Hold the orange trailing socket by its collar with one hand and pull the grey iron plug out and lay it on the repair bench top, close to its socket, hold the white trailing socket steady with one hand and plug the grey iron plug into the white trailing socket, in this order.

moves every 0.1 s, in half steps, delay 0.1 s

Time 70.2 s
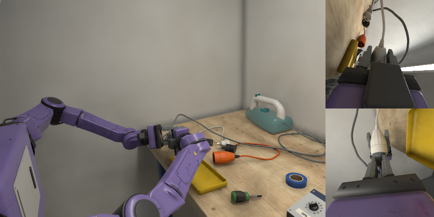C518 R500603484468525591507597475017e479592359 L510608500598492481497404528045e384571501

R495492478500506500500
R495494485
R496496492500502500529
hold
hold
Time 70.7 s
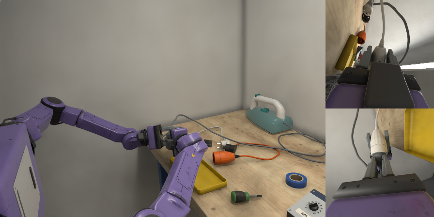C518 R499602480472526592506596474044e483596352 L510607497597491478498404529045e384571501

hold
R501496493
R511488459
R522476422 L499502502503500503500
R532464398 L501508517515496516500
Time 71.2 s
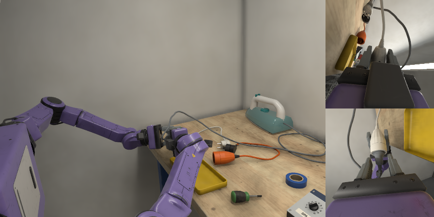C518 R500602479472526592507596474046e484596351 L510607497597491478498405530045e384571501

R531456395 L506514536529492530500
R526448404 L506520555540490542500
R522444416 L505524568542490546500
R514458444 L507524572542492549500
L507522569541494551500
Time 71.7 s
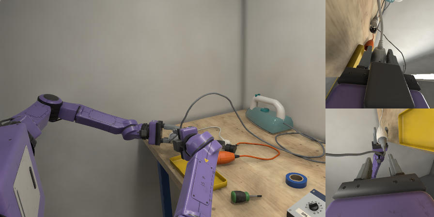C518 R506592457472526592507596474046e493597329 L511611506597519483521403508044e384564501

L504520572541496551500
L500520577541498551500
L498520577540500552500
L499520572538502554500
L499520570537506555500
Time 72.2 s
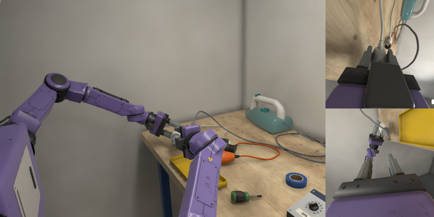C518 R507590455471526592507596475046e493597328 L512617521582556495555418481044e403541493

L500522568534508555500
L500524565533510557500
L499526562530512557500
L498528558529514556500
L497530553524514552500
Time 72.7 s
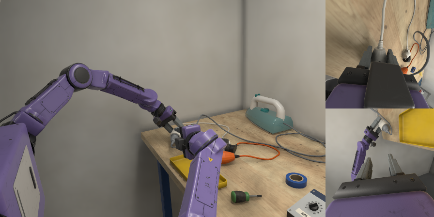C518 R507590455471526592507597475046e493597328 L511621537554584508579454460044e427541480

L500530540516510537500
L501528527509504521500
L500520513
L499512504502500501518
hold
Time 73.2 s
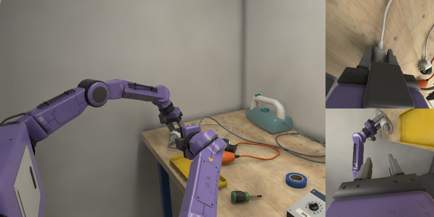C518 R507590455471526592507596475046e493597328 L511626544536592514584474453044e435552478

hold
hold
L497494497
L485460495
L470422493
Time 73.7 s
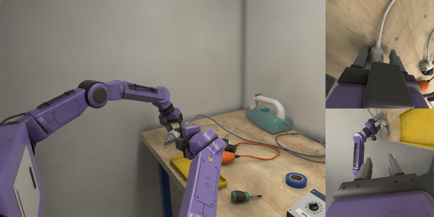C518 R507590455471526592507597475046e493597328 L511627544536592514584475453062e435552478

L457392492
L450384494
L445384503
L448392508
L463424510
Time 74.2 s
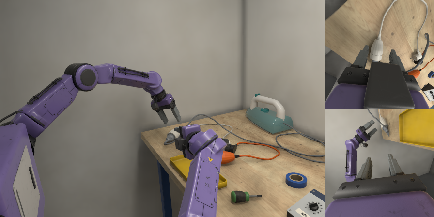C518 R507590455471526592507597475046e493597328 L502604543537592515584474452062e425532475

hold
L493488502
hold
hold
hold
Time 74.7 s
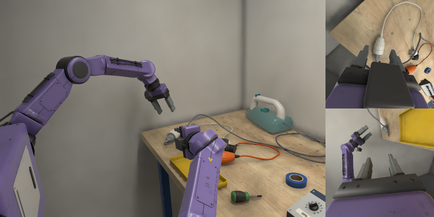C518 R507590455471526592506597475046e493597328 L498597544536592514584474453062e423530475

hold
hold
hold
hold
hold
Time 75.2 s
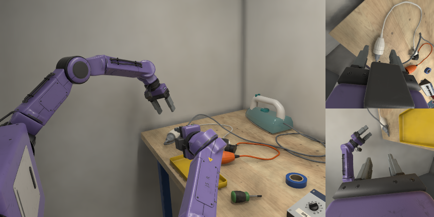C518 R507590455471526592507597475046e493597328 L498597544536592514584474453062e423530475

hold
hold
hold
hold
hold
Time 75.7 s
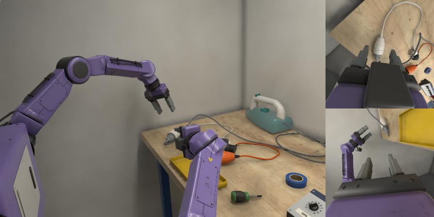C518 R507590455471526592507597475046e493597328 L498597544536592514584474453062e423530475

done
